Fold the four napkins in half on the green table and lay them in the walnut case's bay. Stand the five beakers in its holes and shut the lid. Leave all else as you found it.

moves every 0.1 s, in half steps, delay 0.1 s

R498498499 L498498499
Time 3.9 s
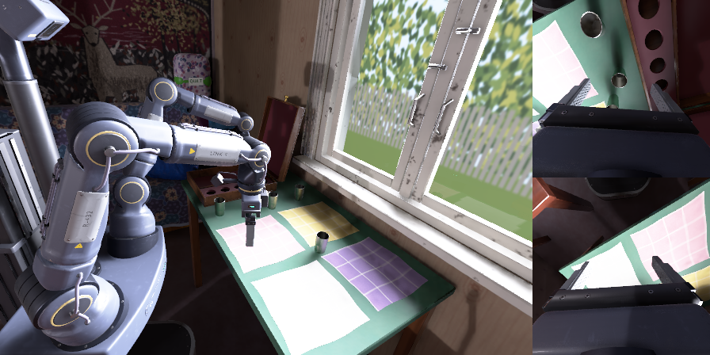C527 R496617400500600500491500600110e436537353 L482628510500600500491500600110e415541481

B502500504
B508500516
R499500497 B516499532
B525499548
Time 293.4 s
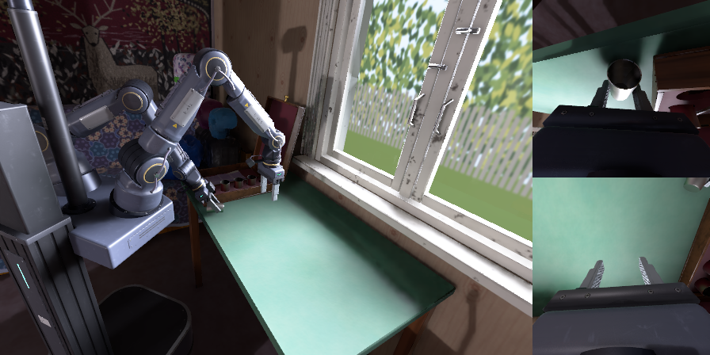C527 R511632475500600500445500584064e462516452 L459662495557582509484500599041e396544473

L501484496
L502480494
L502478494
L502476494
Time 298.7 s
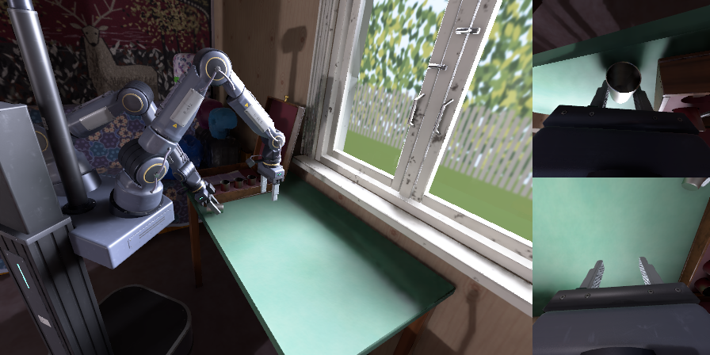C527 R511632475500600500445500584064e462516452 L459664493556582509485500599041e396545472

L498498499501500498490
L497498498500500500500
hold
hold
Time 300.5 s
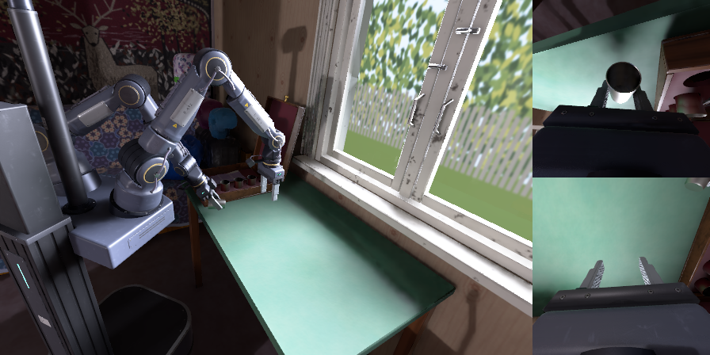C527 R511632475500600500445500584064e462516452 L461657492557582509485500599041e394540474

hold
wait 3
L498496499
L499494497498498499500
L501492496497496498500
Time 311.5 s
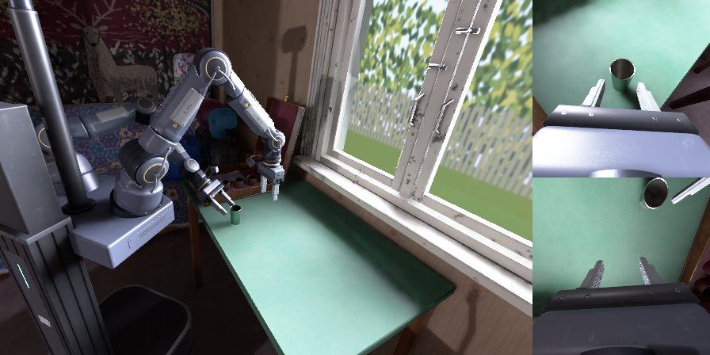C527 R511632475500600500445500584064e462516452 L471652480574561473466500406058e375568530

L467476516502500501500
L462474520501500503500
L458474527501500503500
L451474532502500504500
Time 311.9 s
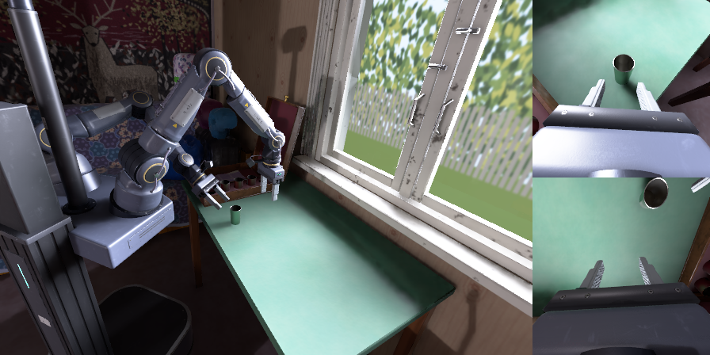C527 R511632475500600500445500584064e462516452 L465648483574562474466500406058e371563532

L449472535502500504500
L446472536501500506500
R496498499 L444474539503500507500
R494500498 L443476541503500507500
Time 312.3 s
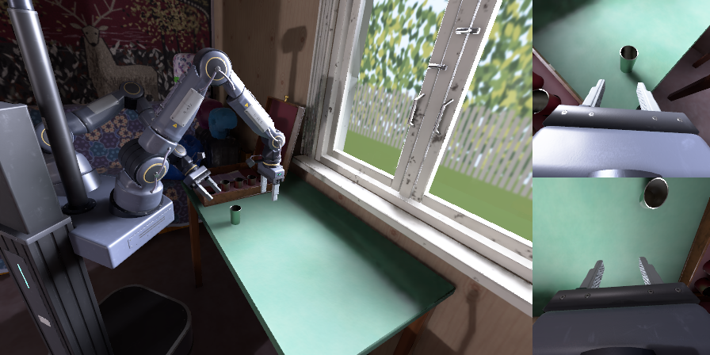C527 R511632475500600500445500584064e462516452 L455643490572565474466500406058e361554536

R491500499 L443478544503500507500
R486502500 L442480543503500507500
R480504501 L441484544503500507500
R476506500 L441486547501500506500
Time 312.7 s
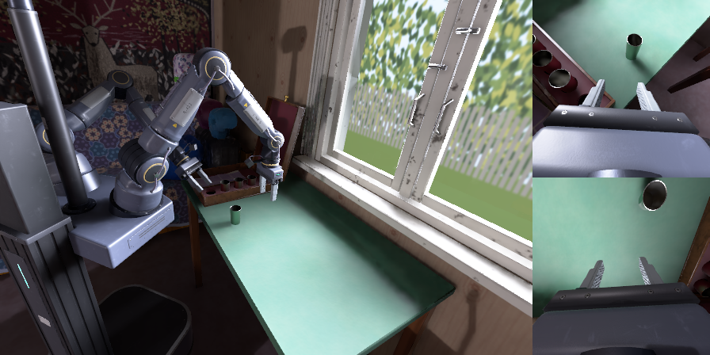C527 R510632475500600500445500584064e462515452 L444638499569568476466500406058e351544536

R473506501 L444490546502500504500
R468508500 L440494549502500504500
R466508501 L437498554503500507500
R463510501 L433498559503500507500
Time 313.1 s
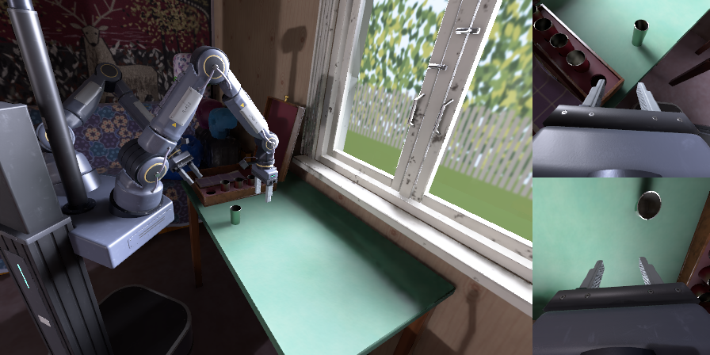C527 R504634476500600500445500584064e461515452 L431636509566571477467500406058e339539537

R460510502 L429496565503502507500e434484501
R460512502 L424498569503500507500e431488501
R460510502 L420498574503500507503e435486496
R461512500 L421498572503500507500e441486494
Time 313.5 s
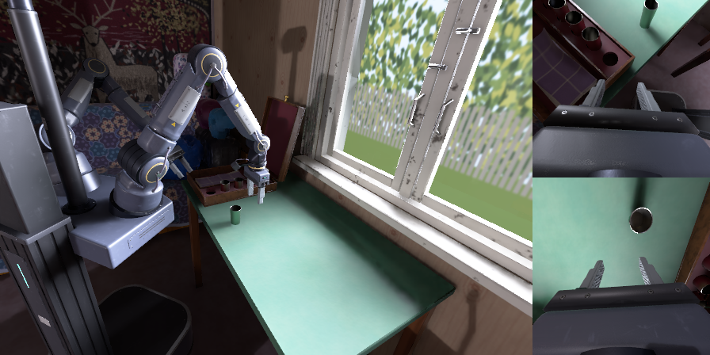C527 R497637476500600500445500584064e459513452 L417636522563575478466500406058e326536537

R461512500 L422498575503500507500
R461512500 L423498573503500507500
R463510501 L426498573503500507500
R464510500 L429498568503500507500
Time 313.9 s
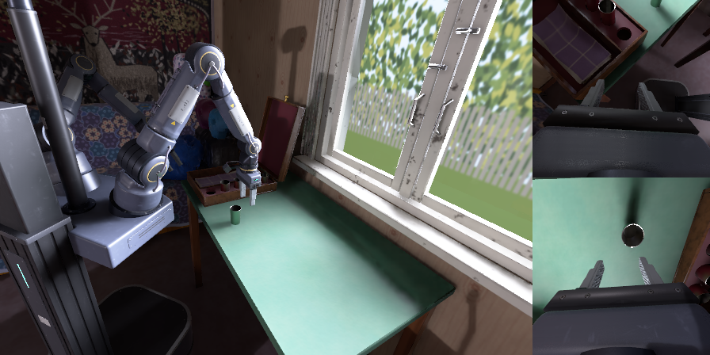C527 R489639476500600500445500584064e457513454 L401636537559578479466500406061e314533535

R468508500 L437498561501500506500
R470508501 L440498559501500506503
R476506500 L450498548502500504500
R478506500 L460498541502500504500
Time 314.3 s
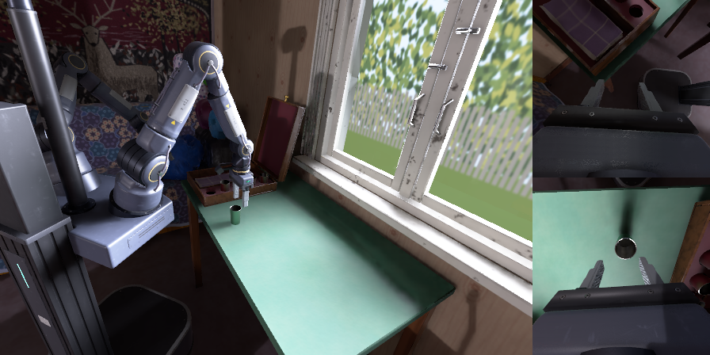C527 R483642477500600500445500584064e456512455 L387636550556580480466500406061e307532534

R484504499 L467498531
R488502499 L478498521501500503500
L488500511
R497500498
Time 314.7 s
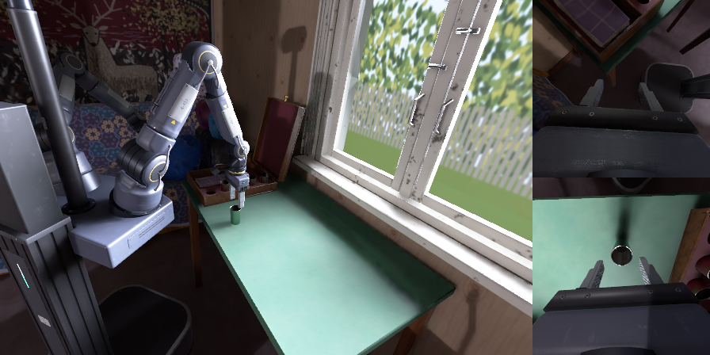C527 R479643477500600500445500584064e455512456 L380635557554582480466500406064e305532533

L498500499
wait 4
L501498498
hold
hold
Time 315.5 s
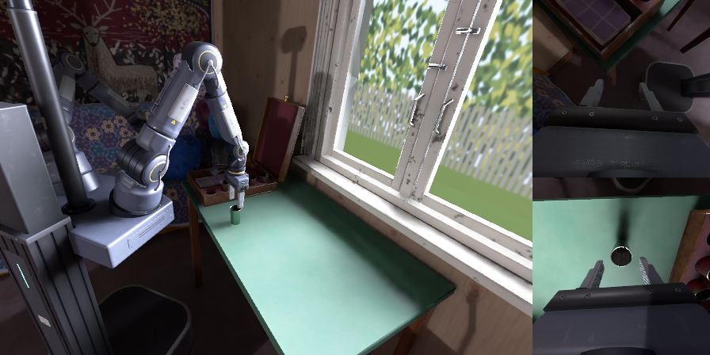C527 R479643477500600500445500584064e455512456 L380635558554582480466500406064e305532533

hold
R500502500
R498508499500500500497
R498514499
R498520499
R499524497
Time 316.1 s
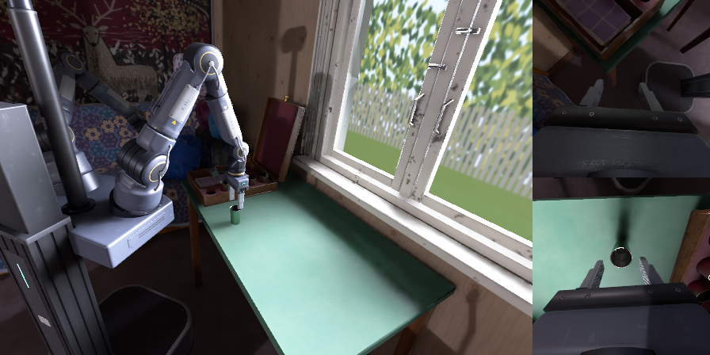C527 R479645477500600500445500584061e456513458 L380635558554582480466500406064e305532534

R499528497500500500497
R498530499
R498528499
R498524499
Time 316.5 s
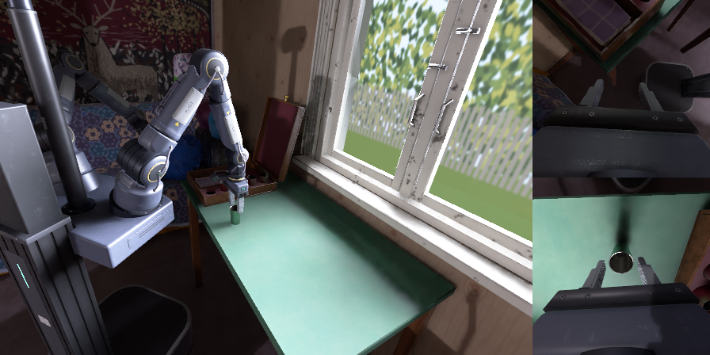C527 R479650477500600500445500584058e459517461 L380635558554582480466500406064e305532534

R498522499
R500516500
R499512497500500500497
hold
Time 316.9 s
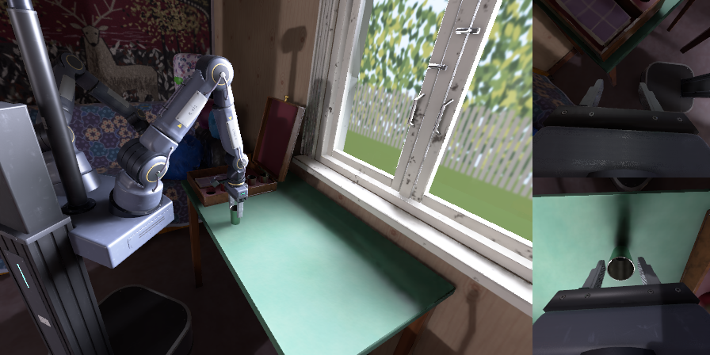C527 R479655477500600500445500584058e462521464 L380635558554582480466500406064e305532533

hold
hold
R498498499500500500493
hold
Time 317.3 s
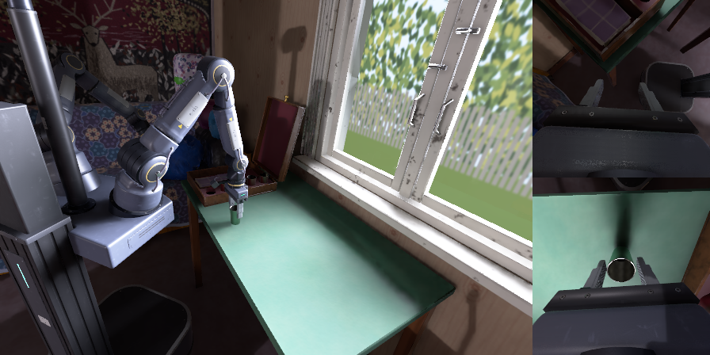C527 R479656477500600500445500584055e463521465 L380635558554582480466500406064e305532533

hold
hold
R498500499500500500460
R498500499500500500460
R498500499500500500490
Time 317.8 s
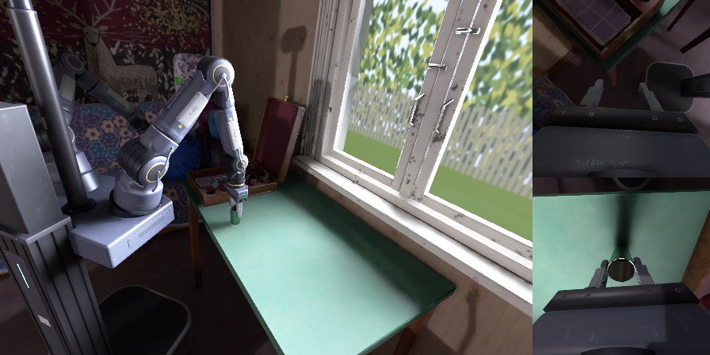C527 R479656477500600500445500584045e463521465 L380635558554582480466500406064e305532534

R498500499500500500490
R498500499500500500490
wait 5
R498496499
R498492499
R500486500
R500480500
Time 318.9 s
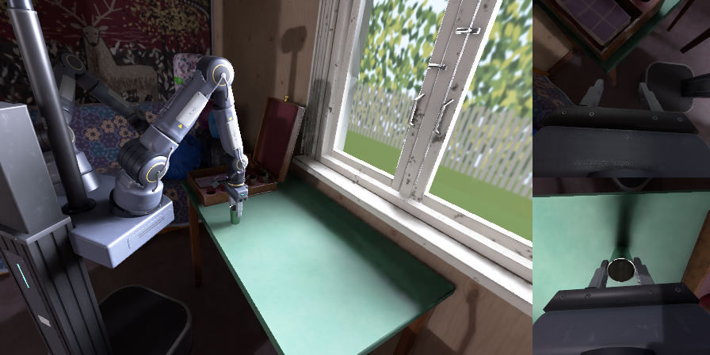C527 R478655477500600499445500584044e462521464 L380636558554582480466500406064e305532534

R498474499
R496468499
R496466502
R496466502
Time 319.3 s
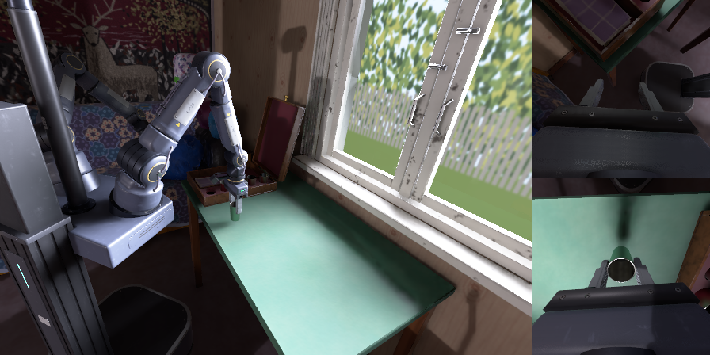C527 R478651477500600500445500584044e459517462 L380635558554582480466500406064e305532533

R496466502
R496468502
R497480501
hold
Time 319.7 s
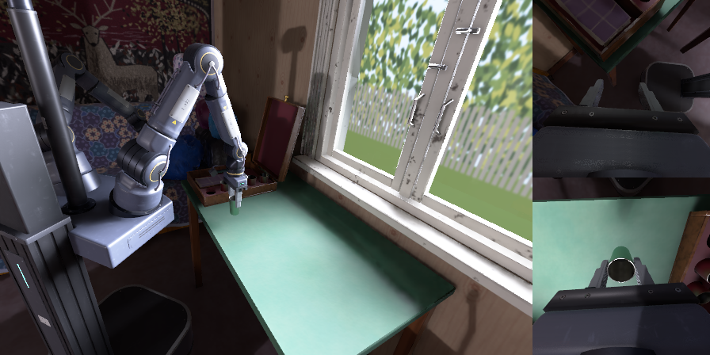C527 R478644478500600499445500584044e455513458 L380635558554582480466500406064e305532534

hold
R499498497
hold
R498492499
R496482502
R495476504
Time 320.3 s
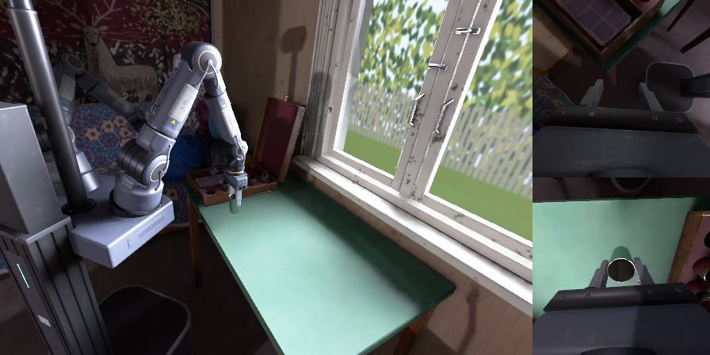C527 R478643478500600499445500584044e454512457 L380635558554582480466500406064e305532534

R493478503
R491482506
R489486512
R484488520
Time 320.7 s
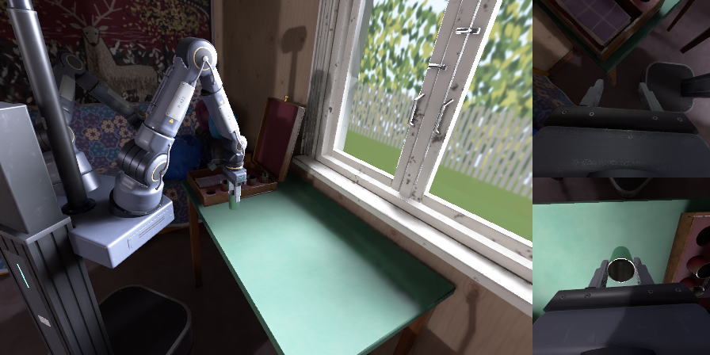C527 R476639479500600499445500584044e451510455 L380635558554582480466500406064e305532534

R476488527
R471490536
R466490542
R462490544
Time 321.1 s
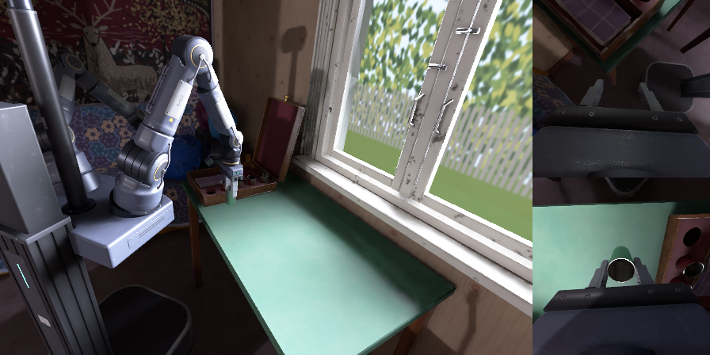C527 R472637485500600499445501584044e448509457 L380635558554582480466500406064e305532534

R459490549
R459492552
R461494551
R463494547
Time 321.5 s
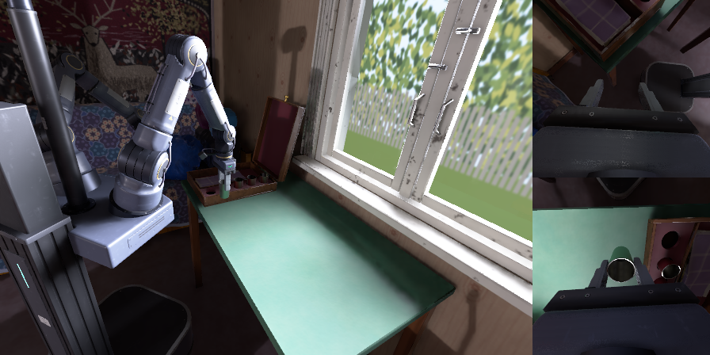C527 R464635495500600499445501584044e442509462 L380635558554582480466500406064e305532534

R463496543
R467498538
R470500537
R470500537
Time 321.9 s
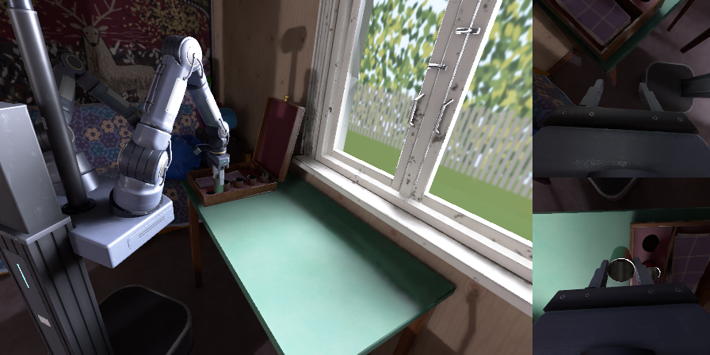C527 R456635505500600499445500584044e437510469 L380635558554582480466500406064e305532533

R471502536
R472504534
R476506532
R479506527
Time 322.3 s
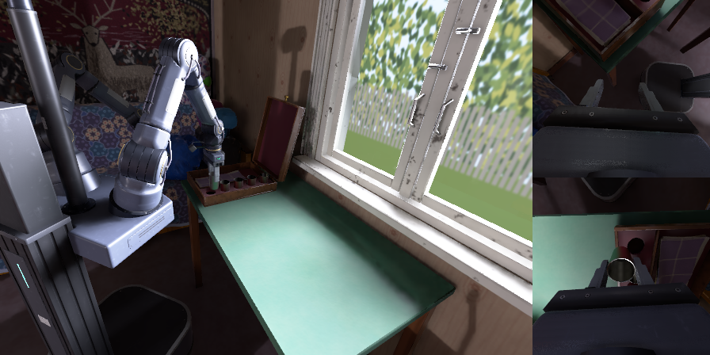C527 R450636512500600499445501584044e434511472 L380635558554582480466500406064e305532533

R484506520
R487506513
R492508509
R494510505
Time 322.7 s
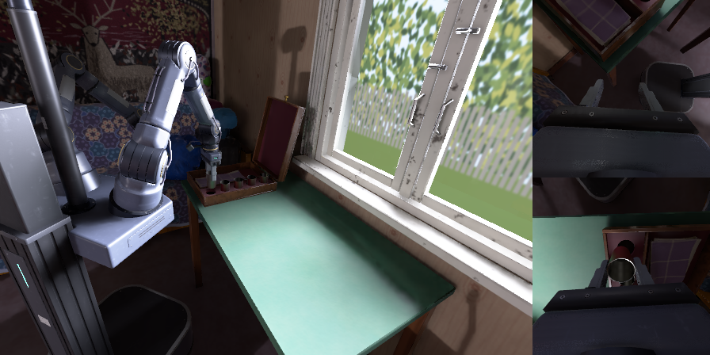C527 R447637517500600499445501584044e432513476 L380636558554582480466500406064e305532533

R495512504
R498512503
R498512503
R497510501
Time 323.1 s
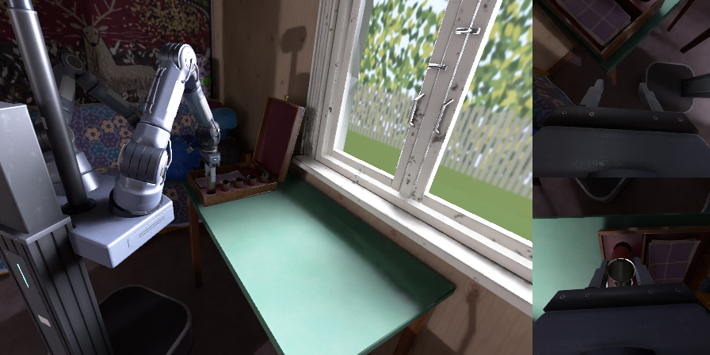C527 R446640518500600499445500584044e431515479 L380635558554582480466500406064e305532533

R497510501
R498508499
R500506500
hold
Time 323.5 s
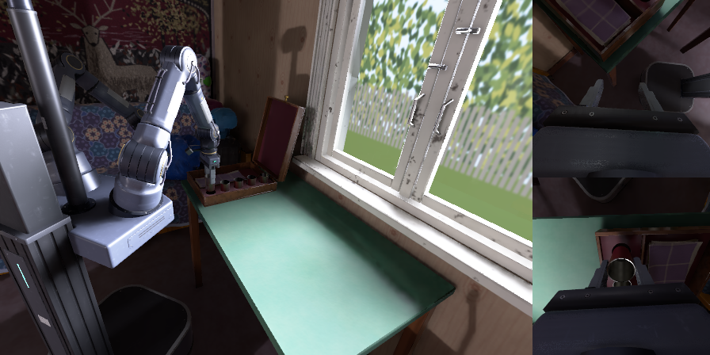C527 R445643519500600499445500584044e431516481 L380635558554582480466500406064e305532533

hold
hold
R499500497
R499504497
R499506497
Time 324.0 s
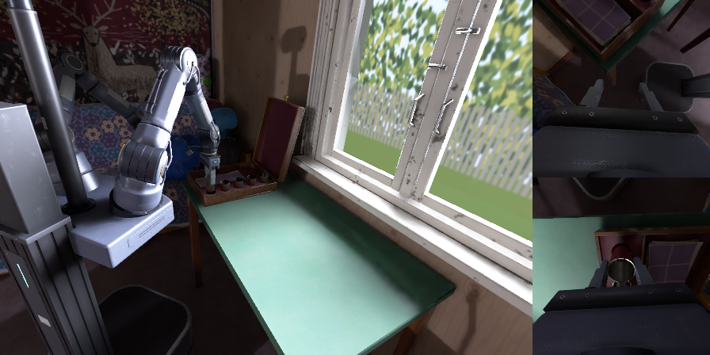C527 R445643519500600499445500584044e431517482 L380635558554582480466500406064e305532533

R501508498
R501512498
R500514500
R500516500
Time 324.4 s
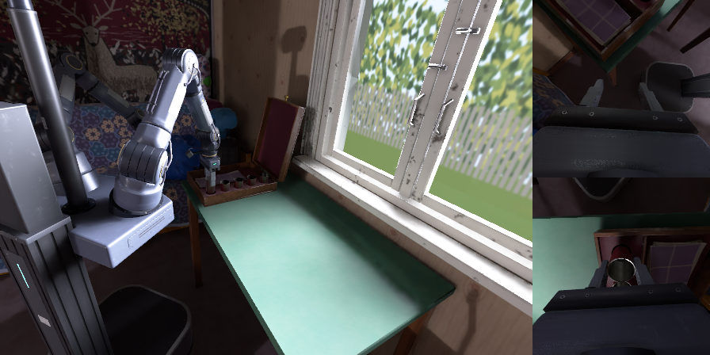C527 R445646519500600499445500584044e432518483 L380635558554582480466500406064e305532533

R501516498
R501516496
R499514497
R499514497
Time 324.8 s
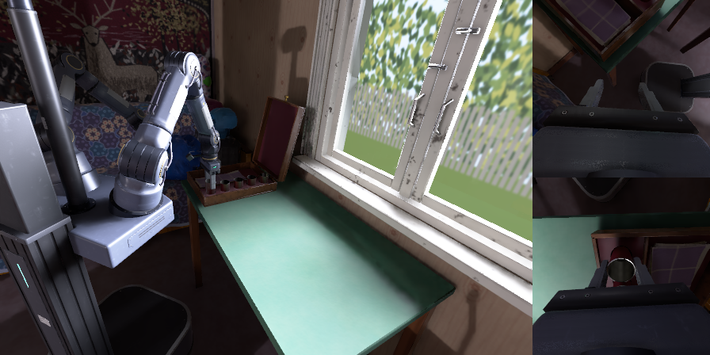C527 R445649519500600499445500584044e433520485 L380635558554582480466500406064e305532533

R501512498
R501510498
R500508500
R500508500
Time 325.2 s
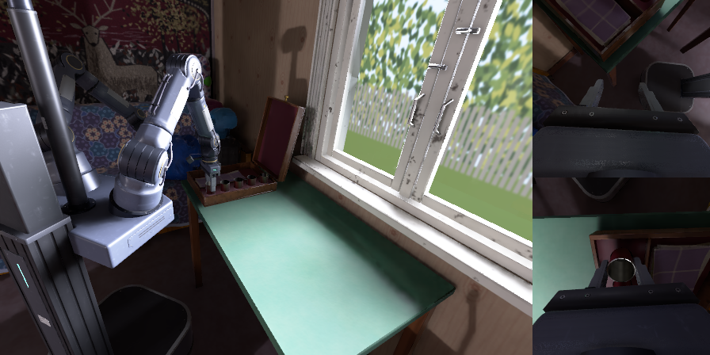C527 R445652519500600499445500584044e433522487 L380635558554582480466500406064e305532533

R499508497
R499506497
R499504497
R500504500
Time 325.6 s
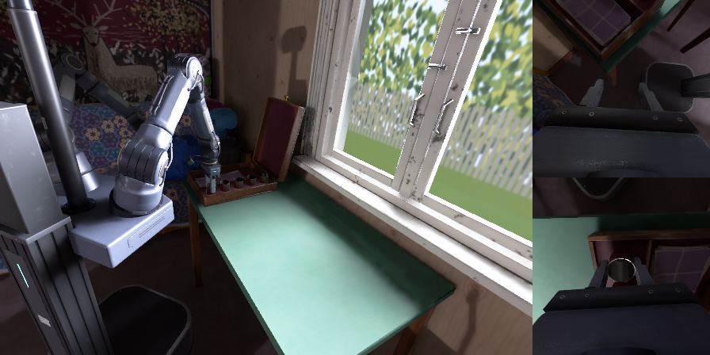C527 R445654519500600499445500584044e434524489 L380635558554582480466500406064e305532533

hold
hold
R501504498500500500513
R501502498
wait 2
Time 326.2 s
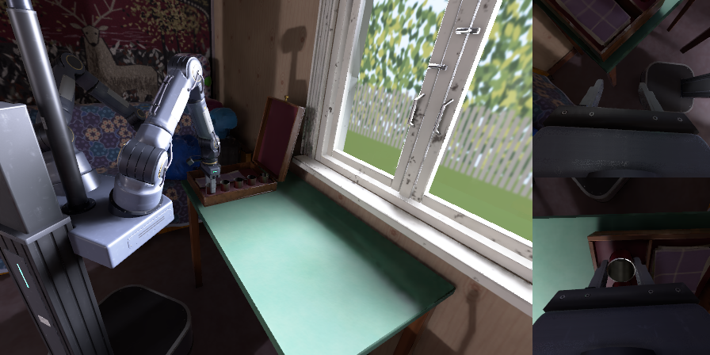C527 R445654519500600499445500584044e434524489 L380636558554582480466500406064e305532534

R501498498
R499492497
R499486497
R499482497
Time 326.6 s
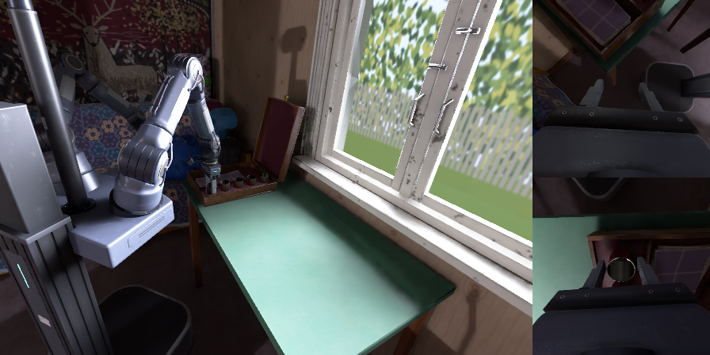C527 R446654519500600499445500584057e434524488 L380635558554582480466500406064e305532533

R498476499
R498472499
R499468497
R499468497
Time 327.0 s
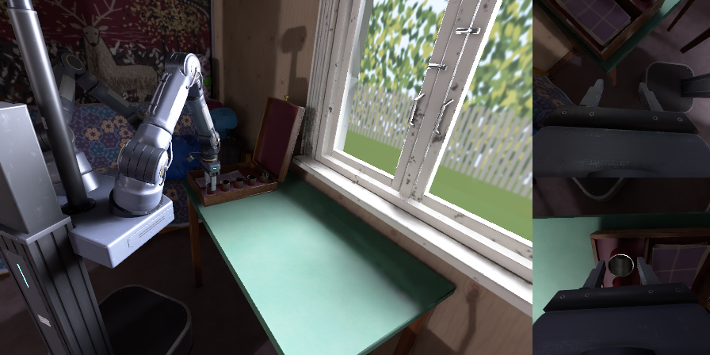C527 R445649519500600499445500584057e433521486 L380635558554582480466500406064e305532533

R501466498
R501466498
R503462502502500497500
R505458506505500493500
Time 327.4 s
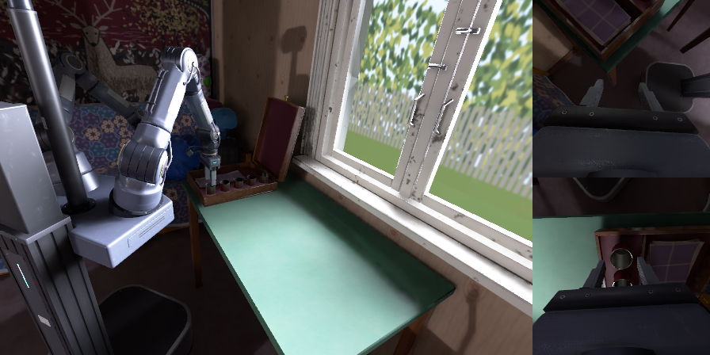C527 R446642519500600500445500584057e431515480 L380635558554582480466500406064e305532533

R513450513507500490500
R520444521509502487500
R527438528512502482500
R531434533514502476500
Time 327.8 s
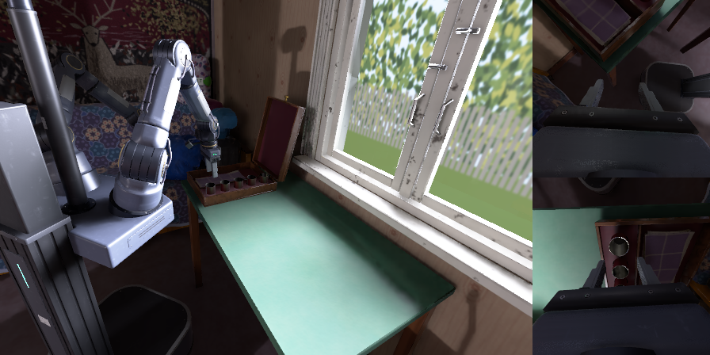C527 R448633522506600504446500584057e427511475 L380635558554582480466500406064e305532533

R534428538516502472500
R539424542518502471500
R543422544519502469500
R544424545520502468500
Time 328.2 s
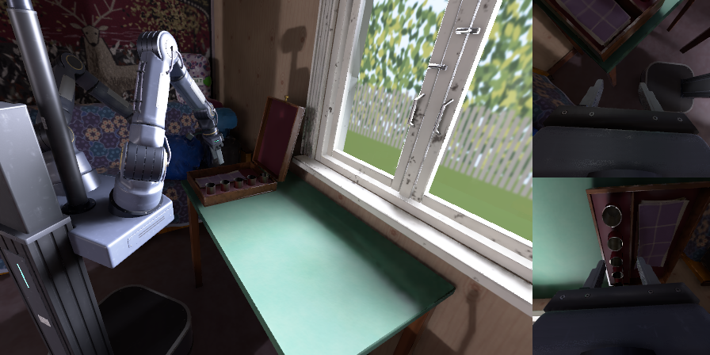C527 R455618530524596515447500585057e419507469 L380635558554582480466500406064e305532534

R543424547520502468500
R542428545520502468500
R542430545520502468500
R539434542518502471500
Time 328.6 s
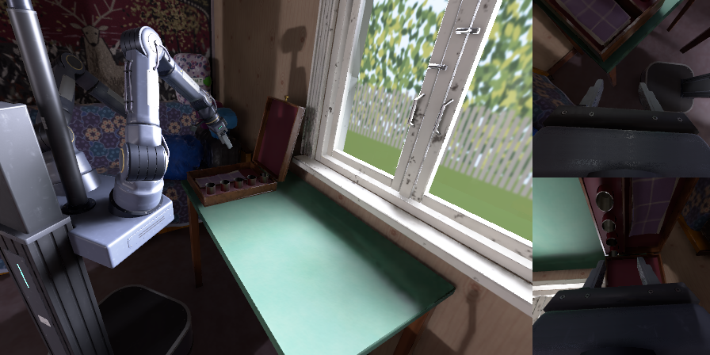C527 R464603540545585527448500585057e408506467 L380635558554582480466500406064e305532534

R537440538515502471500
R534446535515502474500
R528454529513500477500
R525460524511500481500
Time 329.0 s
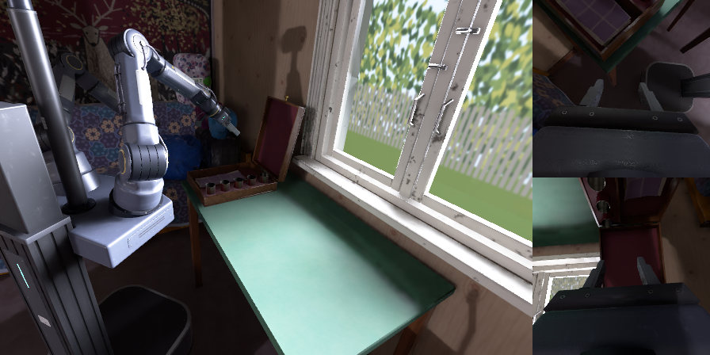C527 R471590548561571536449500586057e398510471 L380636558554582480466500406064e305532534

R518472517506500487500
R510482510506502492500
R506492502
R501498498501500498500
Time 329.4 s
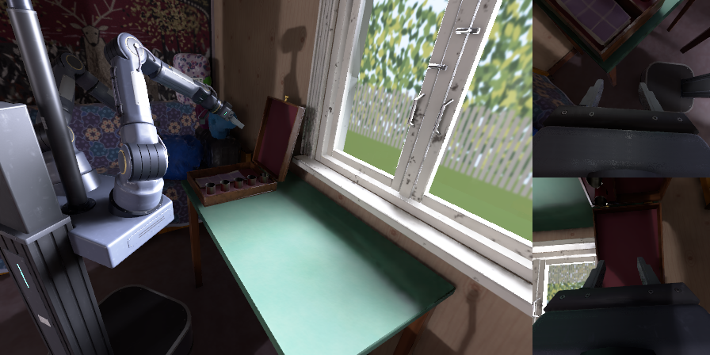C527 R475584553568562539450500586057e393512473 L380636558554582480466500406064e305532533

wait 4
R502500497
hold
hold
hold
R506494502501500498500
R514490507502500497500
